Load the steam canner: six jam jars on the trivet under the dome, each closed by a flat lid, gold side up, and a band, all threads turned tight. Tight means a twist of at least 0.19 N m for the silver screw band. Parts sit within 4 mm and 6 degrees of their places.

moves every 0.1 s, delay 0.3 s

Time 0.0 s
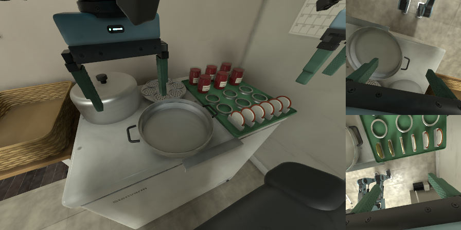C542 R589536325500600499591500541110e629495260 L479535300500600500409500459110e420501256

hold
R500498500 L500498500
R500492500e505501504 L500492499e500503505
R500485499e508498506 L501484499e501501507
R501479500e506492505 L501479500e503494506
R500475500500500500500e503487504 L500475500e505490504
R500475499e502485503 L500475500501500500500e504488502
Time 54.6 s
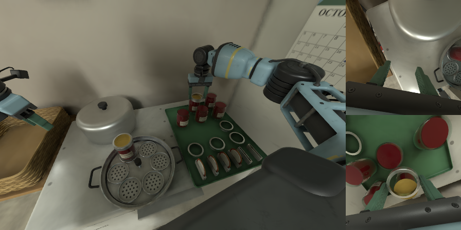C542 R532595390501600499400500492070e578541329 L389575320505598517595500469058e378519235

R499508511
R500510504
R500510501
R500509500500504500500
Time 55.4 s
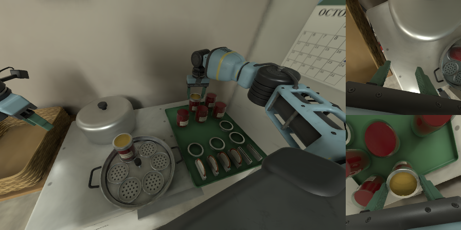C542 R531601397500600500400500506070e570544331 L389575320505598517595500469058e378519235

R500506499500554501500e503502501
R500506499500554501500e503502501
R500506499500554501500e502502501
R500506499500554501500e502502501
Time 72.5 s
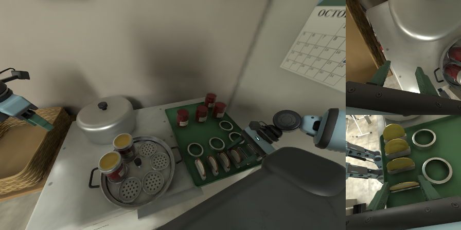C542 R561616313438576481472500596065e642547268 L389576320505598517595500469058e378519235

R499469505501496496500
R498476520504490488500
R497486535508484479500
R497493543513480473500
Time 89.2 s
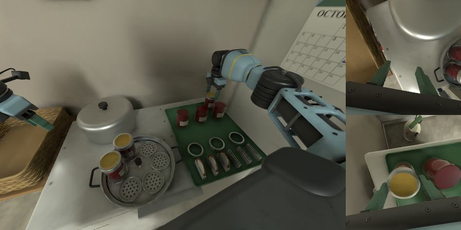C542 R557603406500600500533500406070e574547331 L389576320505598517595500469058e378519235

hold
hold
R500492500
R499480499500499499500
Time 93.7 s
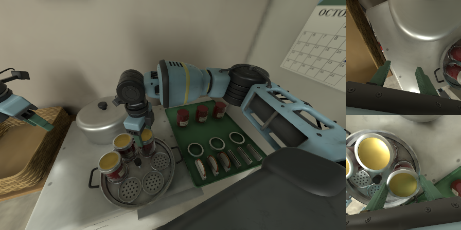C542 R472597324500600500520500598070e549544330 L389576320505598517595500469058e378519235

hold
R500499500
hold
hold
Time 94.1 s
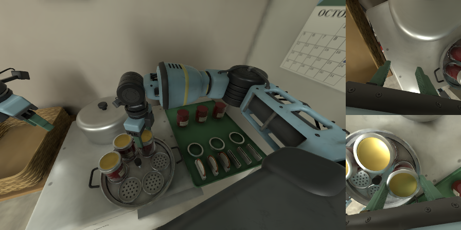C542 R472598323500600500520500598070e548544330 L389576320505598517595500469058e378519235

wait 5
R500499500500500500514
R500500500
hold
hold
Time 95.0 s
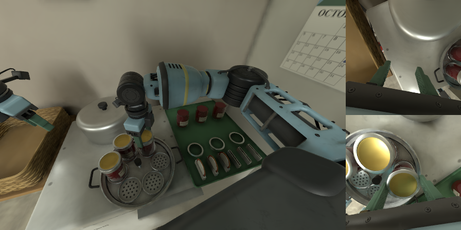C542 R472597323500600500520500598070e549544330 L389576320505598517595500469058e378519235

hold
R500495500
R501488500
R505479501
R512473502500499501496
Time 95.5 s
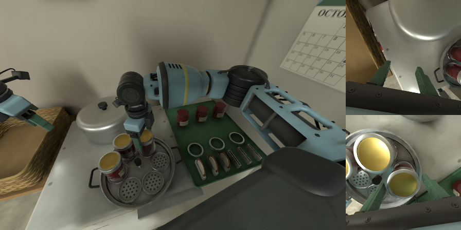C542 R472597323500600500520500598084e548543330 L389576320505598517595500469058e378519235

R525477504501496505500
R542490507502493509500
R552499508502492511500e573507497
R554503505501492512500e578508489
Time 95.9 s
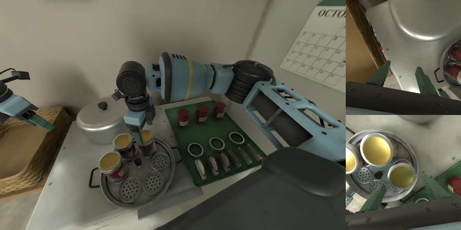C542 R476588324499600500519500598080e556540331 L389576320505598517595500469058e378519235

R553504499501491513500
R552504494500490513500
R552505488500490513500
R551505483500490513500
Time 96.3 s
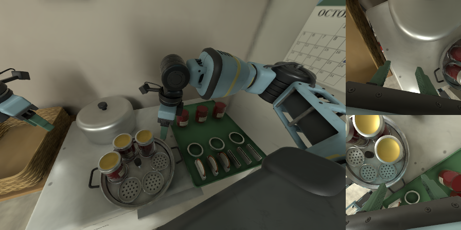C542 R498587327481598501507500600080e589544326 L389576320505598517595500469058e378519235

R550509482499490513500
R550514483498491512500
R549518485498492512500
R548522488498491512500
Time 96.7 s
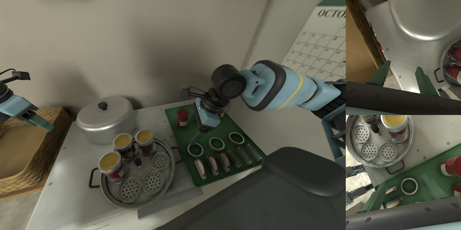C542 R520590321461592497491499600080e621548306 L389577320505598517595500469058e378519235

R547525490498491511500
R545526492498492510500e518493455
R537523494498494507500
R525516497499496504500
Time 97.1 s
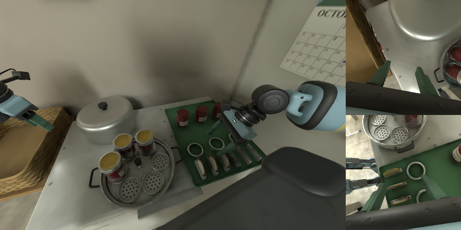C542 R542598314445583488478500598080e639544279 L389576320505598517595500469058e378519235

R513509498
hold
hold
R500500501
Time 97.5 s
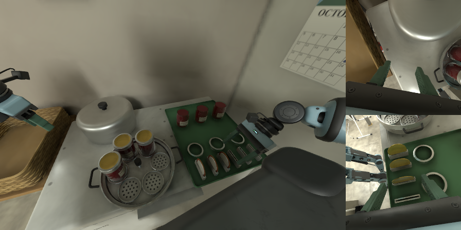C542 R556606312438577481471500596080e642542269 L389576320505598517595500469058e378519235

hold
R497504499
R491511497
R487515496
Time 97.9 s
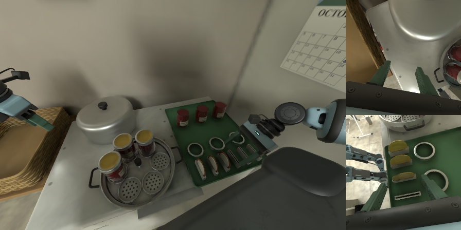C542 R556607312439577481471500596080e642542270 L389576320505598517595500469058e378519235

R487515496
R489513496
R491511497
R494507498
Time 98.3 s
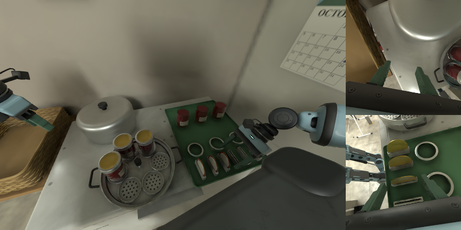C542 R552612310439577481471500596080e641543274 L389576320505598517595500469058e378519235

hold
hold
R501500500500500500481
hold
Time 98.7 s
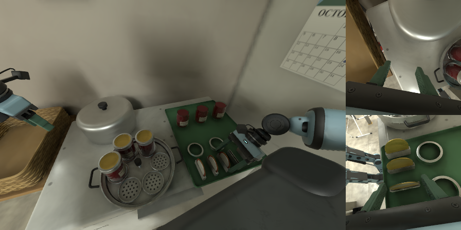C542 R549616309439577481471500596080e640544277 L389576320505598517595500469058e378519235

R500500500
hold
hold
hold
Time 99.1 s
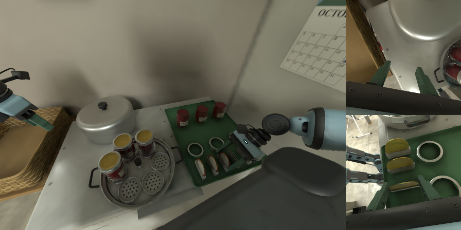C542 R549616309439577481471500596065e640544277 L389576320505598517595500469058e378519235

R500491500
R500481501
R499474502501498498500
R497470504502493495500
R494474509505483487500
R492481514509473480500
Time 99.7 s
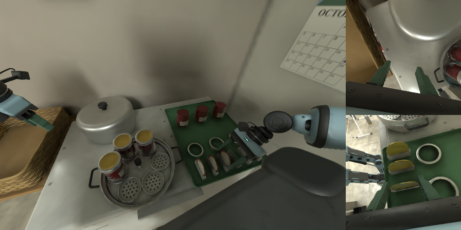C542 R549610310439577481470500596065e640543275 L389576320505598517595500469058e378519235

R493486517514468478500
R495489517518467478500
R494489519521467481500e467501543
R492489522522467483500e468497537
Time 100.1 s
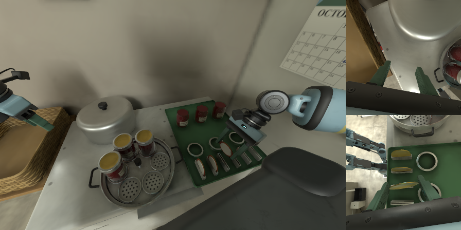C542 R547600314465590476443500582065e632547293 L389576320505599517595500469058e378519235

R489491524524468486500e473497529
R486494526526468490500e479499520
R484496527527467494500e487500511
R483498527527467497500
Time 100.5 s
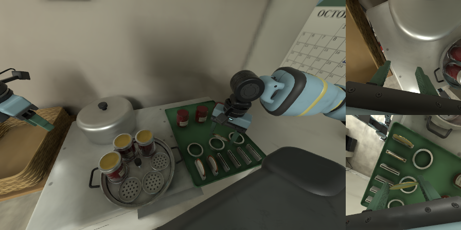C542 R544595324499600499410500543065e618547309 L389576320505598517595500469058e378520235

R481500527528467500500
R479500527528468504500
R477500527526468508500
R478501524524469510500
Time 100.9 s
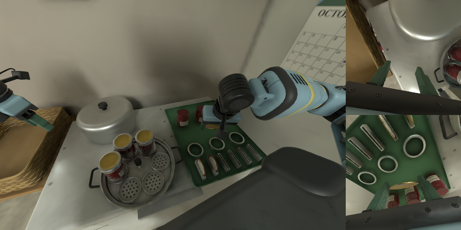C542 R536594336497592539400500493065e615548312 L389576320505598517595500469058e378519235

R482501519518477509500
R488502513511486506500
R494502507504493503500
R498501502501498502500
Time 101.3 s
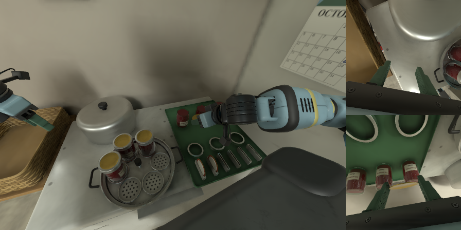C542 R526594347464570562414501449065e623551304 L389576320505598517595500469058e378519235

R500500500500500501500
hold
R499500502
R494502509
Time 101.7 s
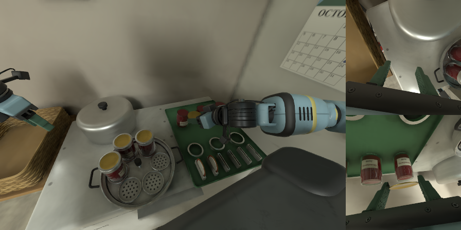C542 R524594349455564562419500441065e624552302 L389576320505598517595500469058e378519235

R488504518
R481506528
R476508534e474504524
R480511528
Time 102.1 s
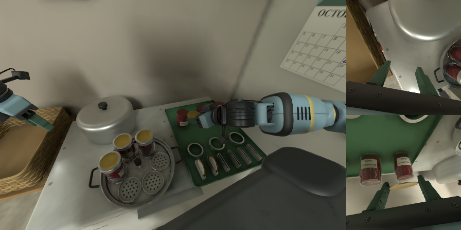C542 R522595352455564562419500441065e621553306 L389576320505598517595500469058e378519235

R487511519
R494512510500500500500
R498511504
R499507501
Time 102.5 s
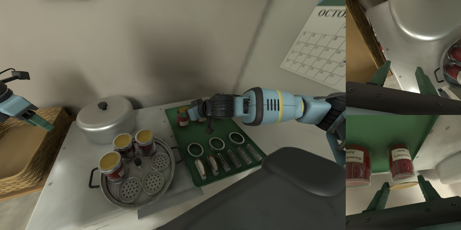C542 R513599364455565562419500441065e612555313 L389576320505599517595500469058e378519235

R500503500
hold
hold
R500501500500500500514
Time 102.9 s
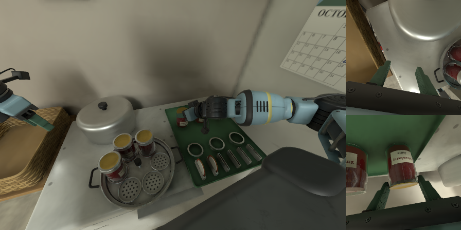C542 R512603366455564562419500441065e611556314 L389576320505598517595500469058e378519235

hold
hold
R500500500
R500495500
R500485500499500499500
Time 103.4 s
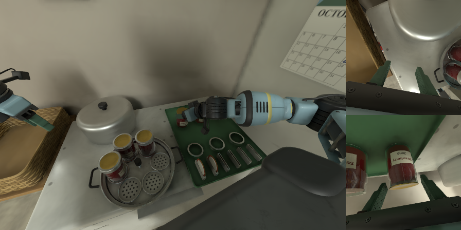C542 R512603366455564562419500441079e611557314 L389576320505598517595500469058e378519235

R503484489494497495509
R508491470485491488500
R512502453478487481500
R515513441474483475500
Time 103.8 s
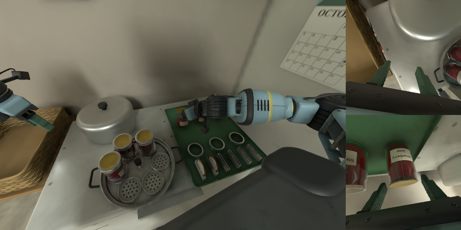C542 R512599366456566561419500441079e611554314 L389576320505598517595500469058e378519235

R516521437473482471500
R517525441476483471500e477495516
R516524451481487476500e478499514
R512518467489492485500e484501509
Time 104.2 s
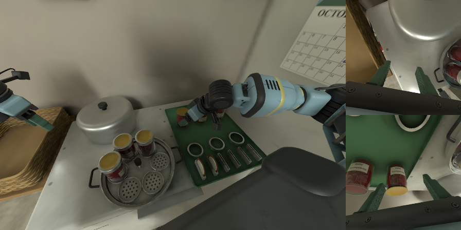C542 R518601344472592526434501425088e608549317 L389576320505598517595500469058e378519235

R507512480494496492500e491502505
R503505492e496502502
hold
hold
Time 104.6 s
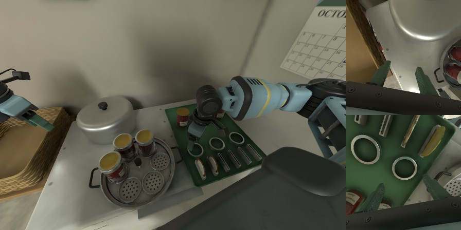C542 R524610326498600501448500415088e601548321 L389576320505599516595500469058e378519235

hold
R500509500
R501518500
R501522500
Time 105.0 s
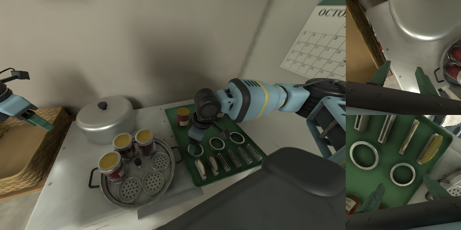C542 R524611325500600500448500415088e601549321 L389576320505598517595500469058e378519235

R501521501
R500518501
R500515500
hold
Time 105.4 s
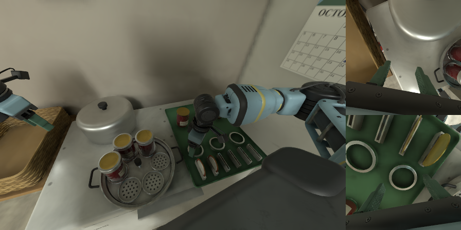C542 R525618325500600500448500415088e601552321 L389576320505598517595500469058e378519234

R500502500
R500500500
R500500500500500500460
R500500500500500499460
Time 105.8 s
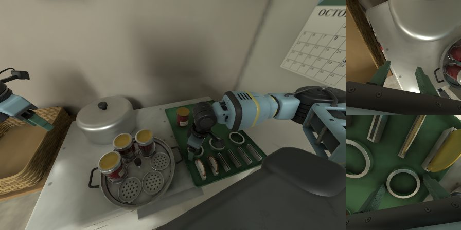C542 R525623325500600500448500415088e601554321 L389576320505598517595500469058e378519235

R500500500500500499460
R500500500500500500460
R500500500500500500490
R500500500500500500490
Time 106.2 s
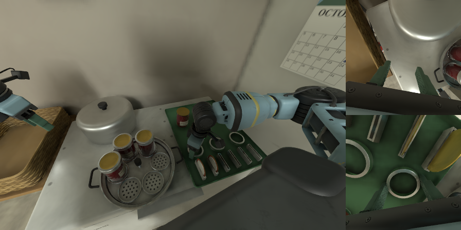C542 R525623325501600500448500415071e600554321 L389576320505598517595500469058e378519235

R500500500500500500490
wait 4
R500492501
R499482504500501500500
R497469510500505500500
R496458516500509500500
R495452521500514500500e495478503
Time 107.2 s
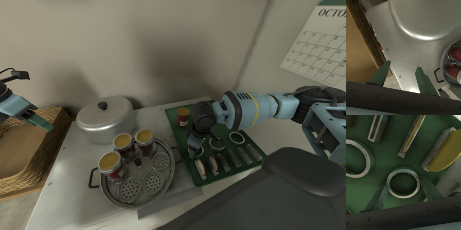C542 R525621325500600500448500415071e601553321 L389576320505598517595500469058e378519234

R494453524500517500500e492478504
R492461532500515500500e487482506
R491474540500512500500
R490489546500511500500
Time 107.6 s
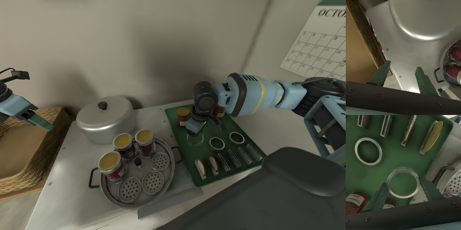C542 R523602333500600500434500425071e598545323 L389576320505598517595500469058e378519235

R490502546500509500500
R492507536501506500500
R495506523501504500500
R498504511
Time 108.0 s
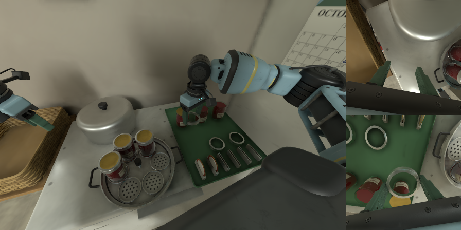C542 R518593351500600499421500438071e590542326 L389576320505598517595500469058e378519235

hold
hold
hold
R495501506
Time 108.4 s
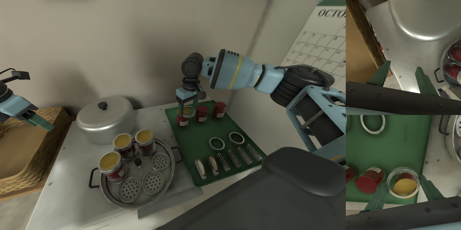C542 R517595360500600500418500442071e586543327 L389576320505598517595500469058e378519235

R491501512
R489503515
R490506515e485499504
R494509509
